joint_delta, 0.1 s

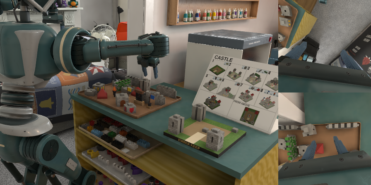R joints 99 64 -103 99 -102 70 49, 533 -355 923, 35 -6 -94, -19 -98 -1, 56. L joints 127 42 -109 88 -64 97 -137, 478 233 1101, 0 0 -100, 0 100 0, 110. Torso joints 348. Base. Camera -820 -830 1322, 88 35 -33, 38 -93 2

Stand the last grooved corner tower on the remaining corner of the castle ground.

R477413515434487487518500 L499501500501500499500500 T501 B500500500
